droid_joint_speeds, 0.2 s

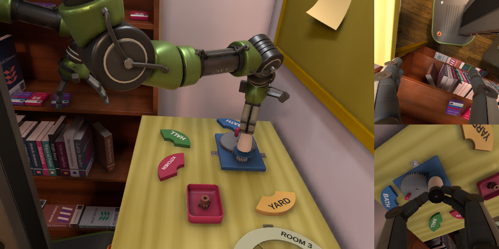R joints -15 13 77 26 -60 136, 566 -46 933, -2 -2 -100, -61 -79 3, 21, tips 0 -21 144, 12 16 145, -12 17 145. L joints 0 -46 121 0 -109 0, 107 222 912, 10 0 -100, -100 0 -10, 126, tips 0 75 145, 12 -74 147, -12 -74 147. Torso joints 815. Camera 174 -643 1339, 28 81 -51, 96 -29 7

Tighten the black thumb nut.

[-0.06, -0.03, 0.03, -0.36, 0.16, 0.68, 0.95, 0.000, 0.000, 0.000, 0.000, 0.000, 0.000, 0.000, 0.000, 0.000, 0.01, 0.00, 0.00, 0.00, 0.00, -0.01, 0.00, 0.000, 0.000, 0.000, 0.000, 0.000, 0.000, 0.000, 0.000, 0.000, 0.000]
